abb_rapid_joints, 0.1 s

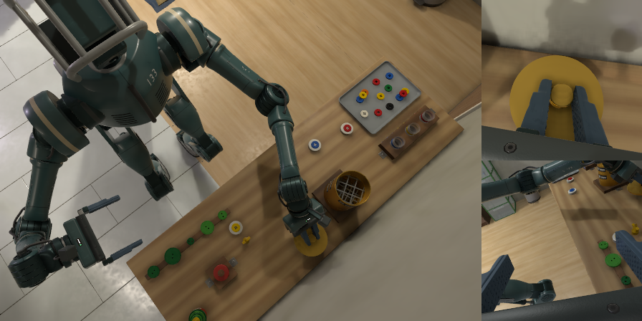R joints 42 50 1 111 -58 89 -24, 392 -209 271, 11 93 -36, 98 -15 -9, 110. L joints 72 20 -58 63 -138 66 30, 728 153 65, 67 -8 -74, -10 -99 2, 23. Torso joints 266. Base. Camera 620 -41 1047, -21 18 -96, 63 77 0
T_ROB_R: MoveAbsJ [42.1,50.2,1.1,111.3,-58.5,89.2,-23.6], vmax, fine, tool0;
T_ROB_R: g_MoveTo 110.0;
T_ROB_L: MoveAbsJ [71.5,20.2,-57.6,62.7,-137.6,65.6,30.5], vmax, fine, tool0;
T_ROB_L: g_MoveTo 23.0;
Set_torso [266.2];
Set_base [0.0,0.0,0.0];

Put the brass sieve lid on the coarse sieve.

T_ROB_R: MoveAbsJ [42.1,50.2,1.2,111.3,-58.5,89.1,-23.6], vmax, fine, tool0;
T_ROB_L: MoveAbsJ [75.7,21.8,-56.3,64.9,-135.6,71.2,30.7], vmax, fine, tool0;
T_ROB_L: g_MoveTo 10.1;
Set_base [-0.1,0.0,0.0];
